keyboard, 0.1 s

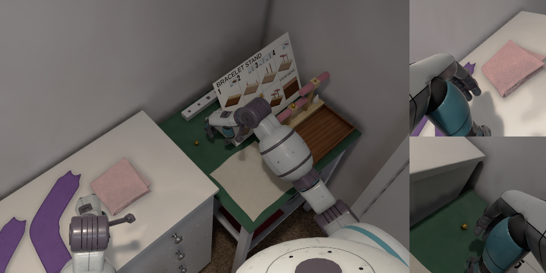R 56 1253 826, -2 100 1, -83 -2 56, 42, tips 22 27 153, 30 89 154, 6 89 154. L -308 1099 419, 0 100 0, 52 0 -86, 60, tips 21 -18 153, 30 -98 154, 6 -98 154. Base. Camera 1364, 0 83 55, 100 0 0

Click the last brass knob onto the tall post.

R> a21 f6 w8
